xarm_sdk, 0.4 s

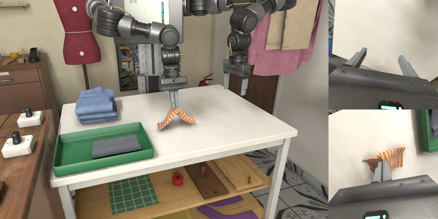R 461 136 911, 25 8 -96, 30 -95 0, 2. L 368 398 950, 0 0 -100, -83 -56 0, 90. Base. Camera 1400 148 1313, -91 -6 -41, -5 100 -2
right.set_servo_cartesian([460.7, 135.9, 910.8, 180.0, -15.2, 17.7])
right.set_gripper_position(17)
left.set_servo_cartesian([367.5, 398.0, 950.3, -180.0, -0.2, -55.6])
left.set_gripper_position(693)
base.move(0.0, 0.0, 0.0)

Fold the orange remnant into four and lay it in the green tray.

right.set_servo_cartesian([461.6, 132.6, 930.0, 182.0, -15.3, 15.1])
right.set_gripper_position(0)
